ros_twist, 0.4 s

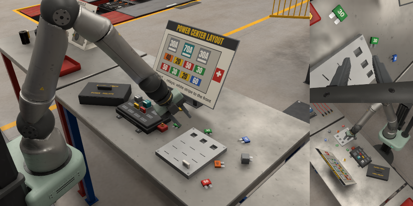R 441 -310 97, 42 -34 -84, 70 -47 54, 40. Base. Camera -341 -796 767, 66 52 -54, 59 -80 -5

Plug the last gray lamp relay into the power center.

twist: {linear: {x: -0.010, y: -0.282, z: -0.024}, angular: {x: -0.60, y: 0.44, z: 0.76}}
gripper: {position: 0.041}
cmd_vel: {linear: {x: 0.000, y: 0.000}, angular: {z: 0.000}}
